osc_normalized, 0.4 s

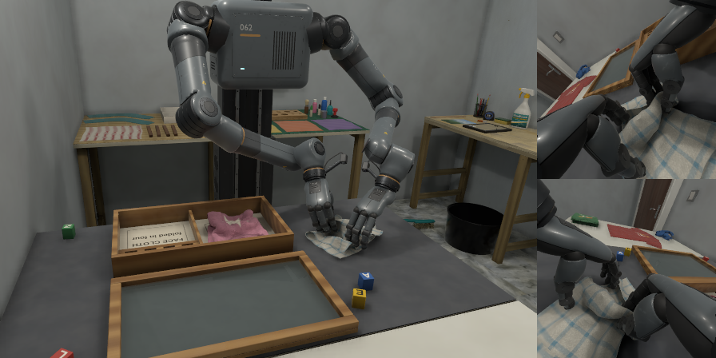R 400 114 29, 19 32 -93, 85 -53 -1, 0, tips 17 34 124, 24 51 125, 6 51 125, -13 48 121. L 461 170 29, -2 -5 -100, -51 86 -4, 74, tips 17 -1 123, 28 -91 125, 6 -92 125, -17 -92 121. Base. Camera 1278 -391 541, -88 31 -36, 32 95 4

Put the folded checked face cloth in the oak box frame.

[0.000, 0.000, 0.000, 0.000, 0.000, 0.000, 1.00, 0.000, 0.000, 0.000, 0.000, 0.000, 0.000, 0.000, 0.000, 0.000, 0.000, 0.000, 0.000, 0.000, 0.000, -0.021, 0.000, 0.000, 0.000, -0.54, 0.000, 0.000, 0.000, 0.000, 0.000, 0.000, 0.000, 0.000, 0.000, 0.000, 0.000, 0.000, 0.000, 0.000, 0.000]
